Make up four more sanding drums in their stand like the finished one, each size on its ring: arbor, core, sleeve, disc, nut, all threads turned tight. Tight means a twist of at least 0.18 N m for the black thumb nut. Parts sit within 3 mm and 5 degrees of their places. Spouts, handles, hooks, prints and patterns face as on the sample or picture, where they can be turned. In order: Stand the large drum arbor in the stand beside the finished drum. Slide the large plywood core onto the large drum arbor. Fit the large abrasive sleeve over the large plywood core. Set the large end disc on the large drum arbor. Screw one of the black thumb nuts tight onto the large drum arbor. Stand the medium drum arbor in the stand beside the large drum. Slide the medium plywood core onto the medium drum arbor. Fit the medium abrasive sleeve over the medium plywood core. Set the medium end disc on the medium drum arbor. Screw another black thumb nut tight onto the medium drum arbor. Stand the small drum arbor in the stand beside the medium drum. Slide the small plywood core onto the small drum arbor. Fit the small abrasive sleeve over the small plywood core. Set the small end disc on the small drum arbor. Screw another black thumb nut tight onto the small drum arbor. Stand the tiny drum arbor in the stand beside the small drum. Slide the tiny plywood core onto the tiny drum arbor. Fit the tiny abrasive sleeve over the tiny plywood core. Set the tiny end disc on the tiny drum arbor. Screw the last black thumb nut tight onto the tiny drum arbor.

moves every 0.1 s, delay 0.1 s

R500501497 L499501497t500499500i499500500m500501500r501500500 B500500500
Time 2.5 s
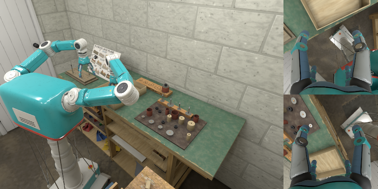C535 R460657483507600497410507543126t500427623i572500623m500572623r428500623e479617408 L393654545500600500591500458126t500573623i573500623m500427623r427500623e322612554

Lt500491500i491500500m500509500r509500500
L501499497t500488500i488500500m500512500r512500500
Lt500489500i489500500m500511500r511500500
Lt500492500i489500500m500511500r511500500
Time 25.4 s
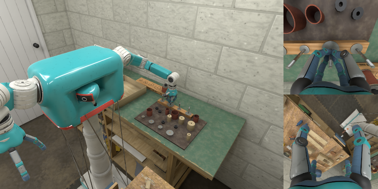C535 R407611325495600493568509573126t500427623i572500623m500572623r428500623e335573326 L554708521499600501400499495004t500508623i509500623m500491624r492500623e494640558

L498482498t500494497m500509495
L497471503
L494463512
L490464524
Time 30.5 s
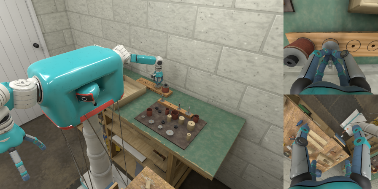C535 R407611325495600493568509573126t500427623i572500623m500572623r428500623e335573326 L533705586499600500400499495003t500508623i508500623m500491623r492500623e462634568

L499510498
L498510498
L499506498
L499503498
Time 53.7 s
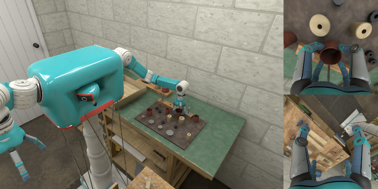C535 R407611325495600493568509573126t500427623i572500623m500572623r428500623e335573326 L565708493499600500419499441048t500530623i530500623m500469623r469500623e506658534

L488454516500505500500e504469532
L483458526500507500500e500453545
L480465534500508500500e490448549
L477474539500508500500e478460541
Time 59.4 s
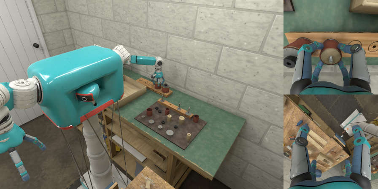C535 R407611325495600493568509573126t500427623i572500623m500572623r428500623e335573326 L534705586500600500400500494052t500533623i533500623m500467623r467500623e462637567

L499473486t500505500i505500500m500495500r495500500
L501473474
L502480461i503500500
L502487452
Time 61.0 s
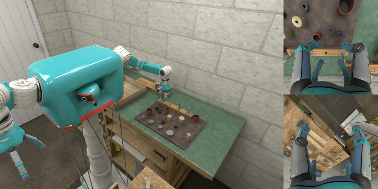C535 R407611325495600493568509573126t500427623i572500623m500572623r428500623e335573326 L539691511500600501400500494063t500538623i538500623m500462623r462500623e485644559

L503500447e539499481
L502500447499500501500e537500478
L502500447e536499475
L503500446e534501472
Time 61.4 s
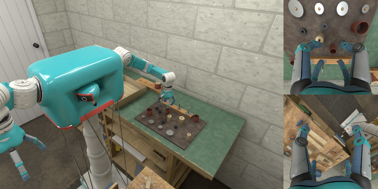C535 R407611325495600493568509573126t500427623i572500623m500572623r428500623e335573326 L541690488500600501400500494063t500538623i538500623m500462623r462500623e503645549

L503502446e531501469
L502504447e527503467
L502508449e519508466
L502514452
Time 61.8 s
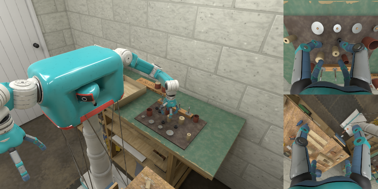C535 R407611325495600493568509573126t500427623i572500623m500572623r428500623e335573326 L543692465500600500400500495063t500538623i538500623m500462623r462500623e519647533

L502519461
L501523473
L499520486
L498514495
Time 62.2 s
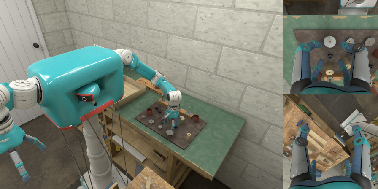C535 R407611325495600493568509573126t500427623i572500623m500572623r428500623e335573326 L544700450499600500400499495063t500538623i538500623m500462623r462500623e522653517

L498509498
L499506499
L499503499
L498502499
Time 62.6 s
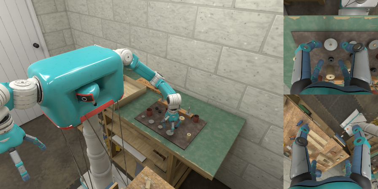C535 R407611325495600493568509573126t500427623i572500623m500572623r428500623e335573326 L544704450499600500400499495063t500538623i538500623m500462623r462500623e521655515

hold
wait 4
L499501500
hold
hold
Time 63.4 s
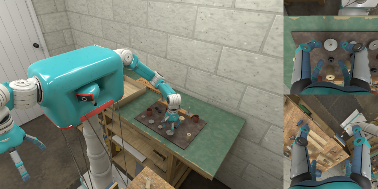C535 R407611325495600493568509573126t500427623i572500623m500572623r428500623e335573326 L544704450499600500400499495063t500538623i538500623m500462623r462500623e521655516

hold
L498512499
L499524499
L499528500
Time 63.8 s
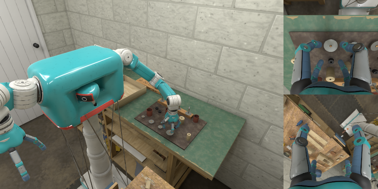C535 R407611325495600493568509573126t500427623i572500623m500572623r428500623e335573326 L544707450499600500400499495063t500538623i538500623m500462623r462500623e521655516

L498525500
L498519499
L498511499
L499506499
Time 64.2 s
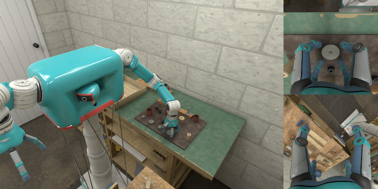C535 R407611325495600493568509573126t500427623i572500623m500572623r428500623e335573326 L544717450499600500400499495063t500538623i538500623m500462623r462500623e518658515

L499504499
hold
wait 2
L498501499
L498501498
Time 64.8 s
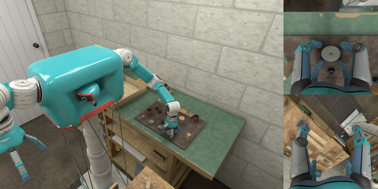C535 R407611325495600493568509573126t500427623i572500623m500572623r428500623e335573326 L544718450499600500400499495063t500538623i538500623m500462623r462500623e517659515

hold
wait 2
Lt500496500i495500500m500505500r505500500
hold
Lt500496500m500505500r505500500
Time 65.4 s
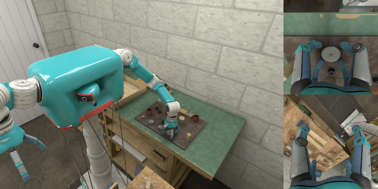C535 R407611325495600493568509573126t500427623i572500623m500572623r428500623e335573326 L544718449499600500400499495062t500538623i538500623m500462623r462500623e517659514

Lt500496500i495500500m500505500r505500500
Lt500496500i495500500m500505500r505500500
Lt500496500i495500500m500505500r505500500
Lt500496500i495500500m500505500r505500500
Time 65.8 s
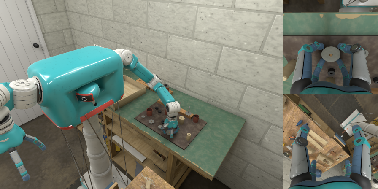C535 R407611325495600493568509573126t500427623i572500623m500572623r428500623e335573326 L544718449499600500400499495049t500532623i531500623m500469623r469500623e517659514

Lt500496500i500500501m500505500r501500500
Lt500499500i497500499m500504499r504500499
Lt500496499i491500497m500509497r509500497
Lt500494498i488500496m500511496r512500496
Li490500497r511500497
L498494500m500509497r510500497
